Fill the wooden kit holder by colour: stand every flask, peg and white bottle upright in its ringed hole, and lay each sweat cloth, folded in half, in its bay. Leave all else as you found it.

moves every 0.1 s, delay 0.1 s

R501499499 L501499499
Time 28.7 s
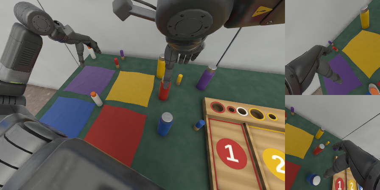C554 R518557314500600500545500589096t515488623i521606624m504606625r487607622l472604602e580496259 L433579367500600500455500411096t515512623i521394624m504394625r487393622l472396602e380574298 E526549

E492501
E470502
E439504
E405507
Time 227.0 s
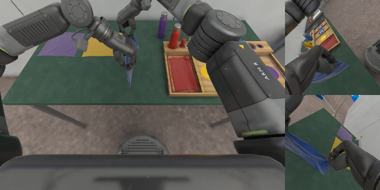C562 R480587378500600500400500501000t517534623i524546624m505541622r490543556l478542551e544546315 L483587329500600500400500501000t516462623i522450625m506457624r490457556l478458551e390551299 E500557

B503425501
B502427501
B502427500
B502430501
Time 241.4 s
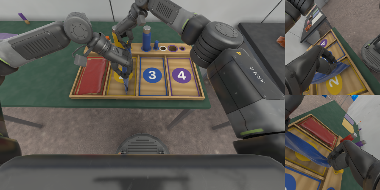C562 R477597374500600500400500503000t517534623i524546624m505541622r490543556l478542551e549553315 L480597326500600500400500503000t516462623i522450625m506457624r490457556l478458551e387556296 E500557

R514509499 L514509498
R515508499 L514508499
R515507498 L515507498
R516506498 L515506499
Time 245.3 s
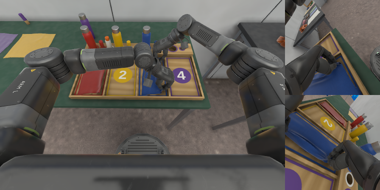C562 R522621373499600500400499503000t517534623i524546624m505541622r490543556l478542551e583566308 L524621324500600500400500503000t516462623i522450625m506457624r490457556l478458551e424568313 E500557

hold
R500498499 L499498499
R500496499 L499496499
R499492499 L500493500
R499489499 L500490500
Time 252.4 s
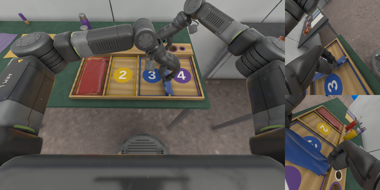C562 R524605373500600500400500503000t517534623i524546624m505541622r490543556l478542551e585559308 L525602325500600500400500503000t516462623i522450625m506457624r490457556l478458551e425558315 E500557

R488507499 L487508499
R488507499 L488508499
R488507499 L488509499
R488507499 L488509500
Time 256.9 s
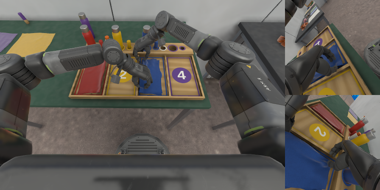C562 R497618374500600500400500503020t515529624i523565625m507564625r490540566l479539559e565565313 L497618326500600500400500503020t515471624i523436625m506436625r490459565l479461559e400567304 E500557

R492490499 L492492500
R493487499 L493488500
R495484499 L495484499e495490499
R497480499 L497480499e497487500
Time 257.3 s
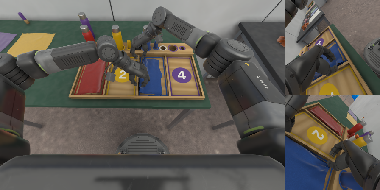C562 R494613374500600500400500503020t515529624i523565625m507564625r490540566l479539560e563562314 L494613326500600500400500503020t515470624i523436625m506436625r490460566l479461559e397564302 E500557

R499476498 L498476499
R499471498 L499471499
R500468499e500482502 L500468499
R500464500e498479502 L500465499
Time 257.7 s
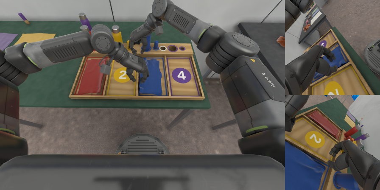C562 R493604374500600500400500503020t515529624i523565625m507564625r490540566l479539560e563559314 L493604326500600500400500503020t515470624i523436625m506436625r490460566l479461559e396560303 E500557

R500462499e497479501 L500463498
R499462498e496481501 L499463499
R499466498e495483501 L499466499
R499471499e494485500 L500471499
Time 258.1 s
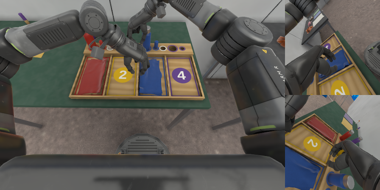C562 R493589374500600500400500503020t515529624i523565625m507564625r490540566l479539560e563550315 L492589326500600501400500503020t515470624i523436625m506436625r490460566l479461559e396552304 E500557

R500475499 L500475499
R500483499 L500483499
R500489499 L500489499
hold
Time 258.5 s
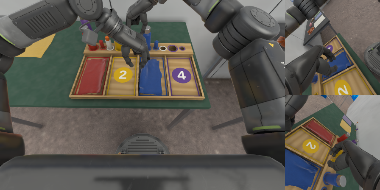C562 R492580375500600500400500503020t515529624i523565625m507564625r490540566l479539560e561545315 L492580326500600500400500503020t515470624i523436625m506436625r490460566l479461559e397548304 E500557

hold
L501499499
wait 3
B501501500
B502505500
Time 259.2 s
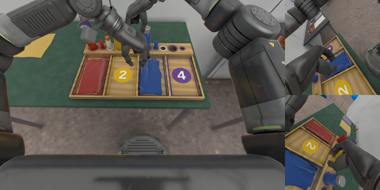C562 R492579374500600500400500503020t515529624i523565625m507564625r490540566l479539560e560544315 L492579326500600500400500503020t515470624i523436625m506436625r490460566l479461559e397547304 E500557

B504510501
B506516502
B508522503
B511528503
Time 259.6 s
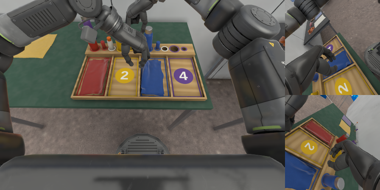C562 R492579375500600500400500503020t515529624i523565625m507564625r490540566l479539560e560544315 L492579327499600500400499503020t515470624i523436625m506436625r490460566l479461559e396547304 E500557

B513532503
B514537503
B516541504
B518545505
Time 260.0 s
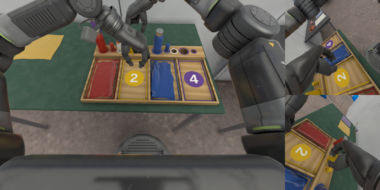C562 R492580375500600500400500503020t515529624i523565625m507564625r490540566l479539560e560544315 L492579327500600500400500503020t515470624i523436625m506436625r490460566l479461559e397547304 E500557

B519550506
B521554506
B522557506
B523560506
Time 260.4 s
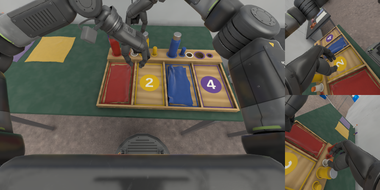C562 R492579375500600500400500503020t515529624i523565625m507564625r490540566l479539560e560544315 L492579326500600500400500503020t515470624i523436625m506436625r490460566l479461559e397547304 E500557

B524563506
B525564507
B526567507
B526567507
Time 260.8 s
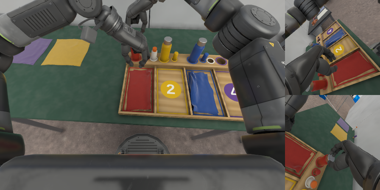C562 R492579375500600500400500503020t515529624i523565625m507564625r490540566l479539560e560544315 L492579326500600500400500503020t515470624i523436625m506436625r490460566l479461559e397547304 E500557

B527570507
B527570507
B527570507
B526568507
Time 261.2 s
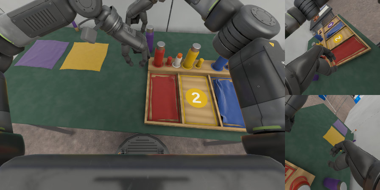C562 R492579374500600500400500503020t515529624i523565625m507564625r490540566l479539560e560544315 L492579326500600500400500503020t515470624i523436625m506436625r490460566l479461559e397547304 E500557

B526568507
B526566507
B525564507
B524562507
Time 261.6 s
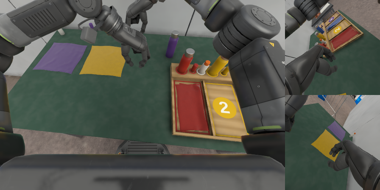C562 R493579374500600500400500503020t515529624i523565625m507564625r490540566l479539560e561544315 L492579326500600500400500503020t515470624i523436625m506436625r490460566l479461559e397547304 E500557

L501499499 B522559506
B522557506
B520553505
B519549505
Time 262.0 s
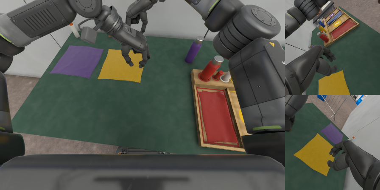C562 R493579374500600500400500503020t515529624i523565625m507564625r490540566l479539560e561544315 L492579326500600500400500503020t515470624i523436625m506436625r490460566l479461559e397547304 E500557

B518545505
B516541504
B514536503
R502498498 B512531503
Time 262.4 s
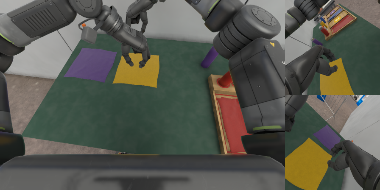C562 R493580374500600500400500503020t515529624i523565625m507564625r490540566l479539560e561544315 L492579326500600500400500503020t515470624i523436625m506436625r490460566l479461559e398547304 E500557

B510526503
B508521502
B506516502
B504511501
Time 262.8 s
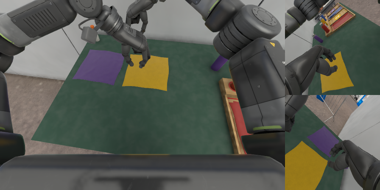C562 R493579374500600500400500503020t515529624i523565625m507564625r490540566l479539560e562544315 L492579326500600500400500503020t515470624i523436625m506436625r490460566l479461559e398547304 E500557

hold
hold
hold
hold
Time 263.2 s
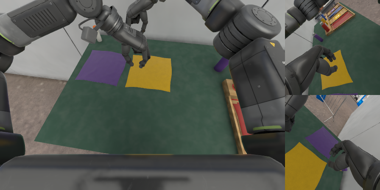C562 R493579374500600500400500503020t515529624i523565625m507564625r490540566l479539560e562544315 L492579326500600500400500503020t515470624i523436625m506436625r490460566l479461559e398547304 E500557

hold
hold
hold
hold
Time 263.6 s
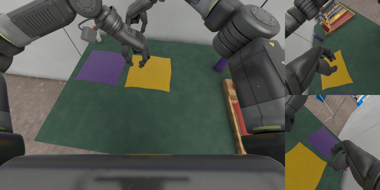C562 R492579375500600500400500503020t515529624i523565625m507564625r490540566l479539560e561544315 L492579326500600500400500503020t515470624i523436625m506436625r490460566l479461559e397547304 E500557

hold
R502501499t500494500i501505500m500506500 L502501499t500505500i500495500m500495500
R503503500t500491500i501508500m500509500 L502504500t500509500i500491500m500492500
R505508502500501500500 L504508502500501500500
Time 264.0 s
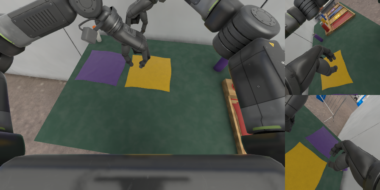C562 R493580375500600500400500503025t515527624i524567625m507567625r490540566l479539560e561544315 L492580326500600500400500503024t515473624i523434625m506433625r490460566l479461559e397547304 E500557

R508512503500502500500m500504500 L506512503500502500500
R511517504500502500500 L509517504500502500500
R512520505500502501500 L511521505500502500500m500499500
R513523506500502501500 L511523505500502499500
